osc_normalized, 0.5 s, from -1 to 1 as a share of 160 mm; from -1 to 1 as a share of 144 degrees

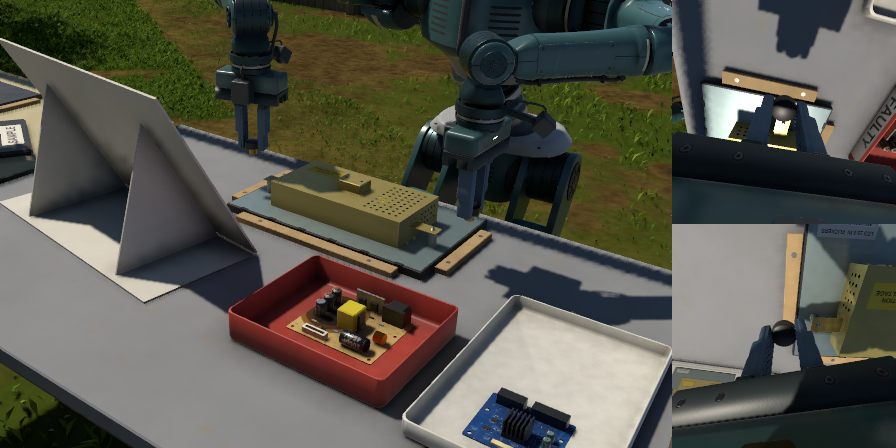R 505 -202 90, 0 1 -100, -28 96 1, 25. L 505 205 90, -1 1 -100, 100 -1 -1, 25. Base. Camera 1392 586 520, -74 -51 -44, -58 81 3

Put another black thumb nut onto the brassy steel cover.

[0.052, 0.287, 0.002, 0.001, 0.000, 0.086, 1.00, 0.059, -0.278, 0.003, -0.001, -0.001, 0.085, 1.00, 0.000, 0.000, 0.000]
